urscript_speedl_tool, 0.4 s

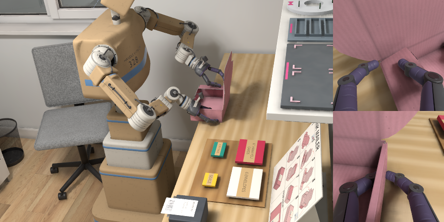R 110 1123 1693, 81 56 -16, -20 1 -98, 0, tips 0 -17 145, 0 0 145. L 160 1042 1905, 74 49 -46, -60 17 -78, 34, tips 0 25 146, 0 -25 146. Base. Camera 1140, -6 53 85, 99 11 0

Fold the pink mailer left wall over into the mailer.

speedl(in_tool([0.000, 0.002, 0.000, 0.00, 0.00, 0.00]), a=5) # right
rq_move(255) # right
set_thumb([0.000, 0.000, 0.000]) # right
set_index([0.000, 0.000, 0.000]) # right
speedl(in_tool([-0.074, 0.011, 0.058, 0.33, -0.12, -0.65]), a=5) # left
rq_move(182) # left
set_thumb([0.000, 0.000, 0.000]) # left
set_index([0.000, 0.000, 0.000]) # left
set_base([0.000, 0.000, 0.000])
